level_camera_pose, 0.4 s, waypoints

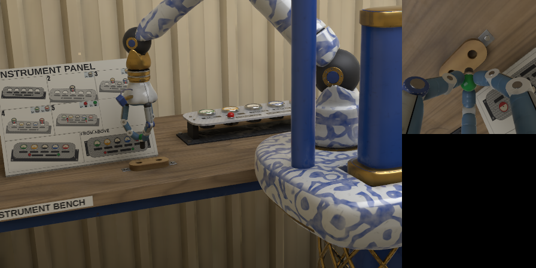R -176 463 1631, -1 100 0, -56 -1 83, 14, tips 0 -15 145, 13 7 145, -14 8 146. Base. Camera 554, -1 28 96, 100 4 0
R456616658499600500444499583014t500500500i500500500m500500500 B500500500

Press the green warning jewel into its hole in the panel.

R485604677499600500444499583001t500518490i476487484m523487484
